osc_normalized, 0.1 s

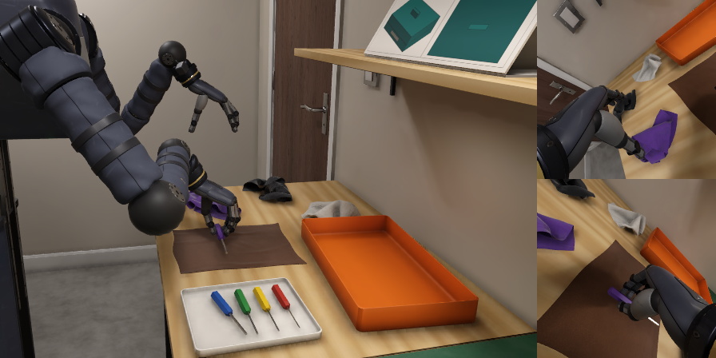R 401 15 38, 0 0 -100, 100 8 0, 12, tips 15 33 124, 21 61 125, 4 60 125, -12 57 121, -27 56 109. L 413 252 240, 0 0 -100, -100 0 0, 96, tips 15 12 123, 21 -106 124, 4 -106 125, -13 -107 122, -28 -104 102. Base. Camera 265 -1173 520, 20 94 -28, 98 -20 2

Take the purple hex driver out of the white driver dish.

[0.000, 0.000, 0.000, 0.000, 0.000, 0.000, 1.00, 0.000, 0.000, 0.000, 0.000, 0.000, 0.000, 0.000, 0.000, 0.000, 0.000, 0.000, 0.000, 0.000, 0.000, 0.000, 0.000, 0.000, 0.000, 0.000, 0.000, 0.000, -1.00, 0.000, 0.000, 0.000, 0.000, 0.000, 0.000, 0.000, 0.000, 0.000, 0.000, 0.000, 0.000, 0.000, 0.000, 0.000, 0.000, 0.000, 0.000]
